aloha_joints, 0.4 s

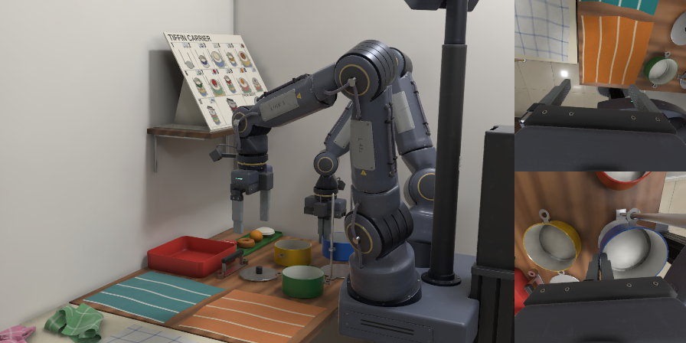R joints -22 24 -24 127 -20 32 108, 348 -211 89, 1 0 -100, -100 1 -1, 3. L joints -23 0 -16 116 -21 68 16, 339 236 247, 0 0 -100, 0 -100 0, 110. Torso joints 517. Base. Camera -339 1480 625, 46 -87 -18, -88 -47 1
[-0.405, -0.004, -0.273, 2.024, -0.374, 1.192, 0.284, 1.00, -0.390, 0.412, -0.427, 2.225, -0.355, 0.556, 1.882, 0.03, 0.517, 0.000, 0.000, 0.000]

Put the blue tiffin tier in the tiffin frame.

[-0.405, -0.004, -0.273, 2.025, -0.374, 1.192, 0.284, 1.00, -0.349, 0.505, -0.423, 2.230, -0.344, 0.457, 1.872, 0.00, 0.517, 0.000, 0.000, 0.000]
